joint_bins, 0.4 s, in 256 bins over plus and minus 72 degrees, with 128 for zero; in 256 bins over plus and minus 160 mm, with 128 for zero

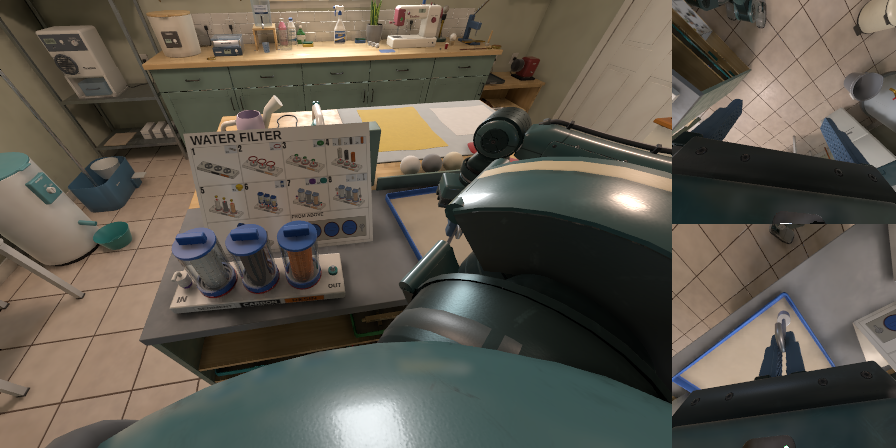R joints 97 131 -97 133 86 -92 58, 164 -480 1022, 0 1 -100, 82 57 0, 7. L joints 141 84 -111 111 -74 115 -150, 330 419 1207, 0 0 -100, 0 100 0, 110. Torso joints 473. Base. Head -45 46. Camera 86 -57 1402, 49 -49 -72, -71 -71 0

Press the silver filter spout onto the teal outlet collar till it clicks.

130 107 142 136 142 118 150 1 128 128 128 128 128 128 128 255 127 128 128 128 128 128
